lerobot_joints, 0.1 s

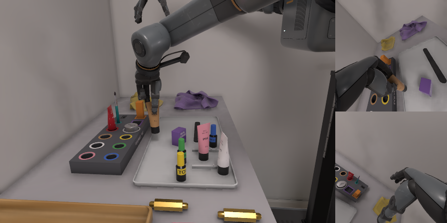R joints 81 53 -48 92 -116 91 -130, 602 -69 1176, 0 0 -100, 100 0 0, 96, tips 17 -13 122, 29 106 123, 6 107 125, -18 107 121. L joints 61 71 -73 104 103 -41 -31, 571 179 903, -1 0 -100, -39 92 0, 9, tips 17 -33 123, 25 -60 124, 6 -58 125, -13 -40 60. Torso joints 674. Camera 428 842 1108, 14 -94 -31, -99 -13 -4
{"right_j1.pos": 81.2, "right_j2.pos": 53.2, "right_j3.pos": -47.6, "right_j4.pos": 91.5, "right_j5.pos": -115.8, "right_j6.pos": 90.5, "right_j7.pos": -130.3, "right_grip.pos": 100, "right_thumb_x.pos": 16.8, "right_thumb_y.pos": -12.7, "right_thumb_z.pos": 121.9, "right_index_x.pos": 29.1, "right_index_y.pos": 106.0, "right_index_z.pos": 123.5, "right_middle_x.pos": 5.6, "right_middle_y.pos": 107.0, "right_middle_z.pos": 124.6, "right_ring_x.pos": -18.0, "right_ring_y.pos": 106.8, "right_ring_z.pos": 121.1, "left_j1.pos": 61.2, "left_j2.pos": 71.5, "left_j3.pos": -73.2, "left_j4.pos": 104.4, "left_j5.pos": 103.4, "left_j6.pos": -41.4, "left_j7.pos": -31.3, "left_grip.pos": 9, "left_thumb_x.pos": 17.1, "left_thumb_y.pos": -33.4, "left_thumb_z.pos": 123.2, "left_index_x.pos": 24.7, "left_index_y.pos": -59.8, "left_index_z.pos": 124.1, "left_middle_x.pos": 5.6, "left_middle_y.pos": -57.7, "left_middle_z.pos": 124.6, "left_ring_x.pos": -13.2, "left_ring_y.pos": -40.2, "left_ring_z.pos": 60.3, "t1.pos": 673.8}

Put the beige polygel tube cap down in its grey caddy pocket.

{"right_j1.pos": 81.2, "right_j2.pos": 53.2, "right_j3.pos": -47.6, "right_j4.pos": 91.5, "right_j5.pos": -115.8, "right_j6.pos": 90.5, "right_j7.pos": -130.3, "right_grip.pos": 100, "right_thumb_x.pos": 16.8, "right_thumb_y.pos": -12.7, "right_thumb_z.pos": 121.9, "right_index_x.pos": 29.1, "right_index_y.pos": 105.9, "right_index_z.pos": 123.5, "right_middle_x.pos": 5.6, "right_middle_y.pos": 107.0, "right_middle_z.pos": 124.6, "right_ring_x.pos": -18.0, "right_ring_y.pos": 106.8, "right_ring_z.pos": 121.1, "left_j1.pos": 63.9, "left_j2.pos": 70.8, "left_j3.pos": -76.6, "left_j4.pos": 104.0, "left_j5.pos": 91.3, "left_j6.pos": -37.1, "left_j7.pos": -10.0, "left_grip.pos": 0, "left_thumb_x.pos": 17.9, "left_thumb_y.pos": -43.0, "left_thumb_z.pos": 120.5, "left_index_x.pos": 24.6, "left_index_y.pos": -55.8, "left_index_z.pos": 123.2, "left_middle_x.pos": 5.6, "left_middle_y.pos": -52.2, "left_middle_z.pos": 122.3, "left_ring_x.pos": -13.2, "left_ring_y.pos": -40.7, "left_ring_z.pos": 58.6, "t1.pos": 673.6}
